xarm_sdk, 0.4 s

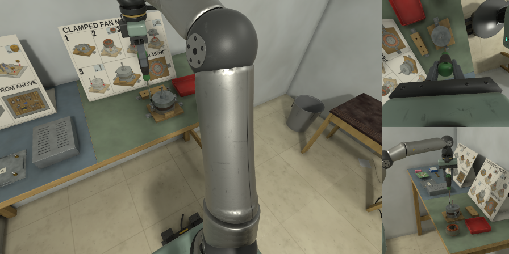R 571 -29 241, 0 1 -100, -96 26 0, 32. Base. Camera 2 112 540, 59 -33 -74, -48 -87 0
arm.set_servo_cartesian([570.6, -29.0, 240.8, 180.0, 0.3, -105.2])
arm.set_gripper_position(246)
base.move(0.0, 0.0, 0.0)

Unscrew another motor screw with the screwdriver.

arm.set_servo_cartesian([570.4, -28.7, 240.9, 179.9, 0.2, -158.2])
arm.set_gripper_position(187)
base.move(0.2, 0.0, 0.0)
